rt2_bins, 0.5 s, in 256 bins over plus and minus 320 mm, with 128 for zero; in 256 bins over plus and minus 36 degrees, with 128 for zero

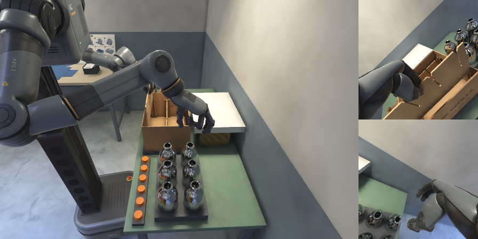R 477 -403 446, -1 0 -100, 90 -44 0, 62, tips 17 8 123, 27 86 125, 6 86 124, -13 40 67. L 365 90 315, 6 0 -100, -95 31 -5, 0, tips 17 -38 123, 24 -54 124, 6 -51 124, -14 -43 56. Base. Camera 332 -850 832, 17 77 -61, 98 -21 1

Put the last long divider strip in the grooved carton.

0 128 128 128 128 128 128 91 128 128 128 128 128 128 128 128 128 128 128 128 128 128 119 128 126 128 255 128 128 128 128 128 128 128 128 128 128 128 128 128 128 128
